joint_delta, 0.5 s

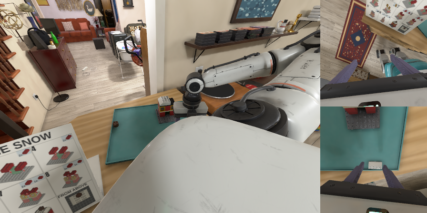R joints 60 123 -83 138 91 -67 74, 180 -434 75, -3 6 -100, -85 -52 -1, 72. L joints -2 128 44 119 -37 99 -130, 269 259 382, 0 0 -100, 0 -100 0, 128. Torso joints 374. Base. Head -60 40. Camera 112 -74 533, 38 -66 -65, -87 -50 0

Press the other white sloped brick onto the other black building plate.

R496501445520453532454500 B500500500 E500500
